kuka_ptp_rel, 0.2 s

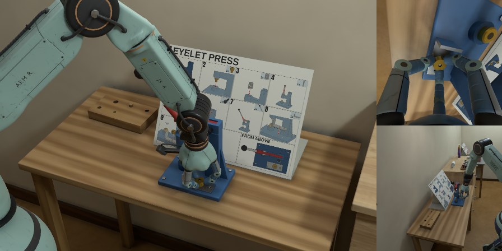R joints 52 42 105 36 27 -63, 319 -387 819, 19 3 -98, 92 -36 16, 18, tips 0 -17 146, 15 9 146, -15 9 146. Torso joints 279. Base. Camera -668 -692 1748, 77 26 -59, 29 -96 -4

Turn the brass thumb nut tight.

PTP_REL {A1 0.02, A2 -0.26, A3 0.81, A4 2.05, A5 -1.15, A6 1.37}
GRIP(3.4)
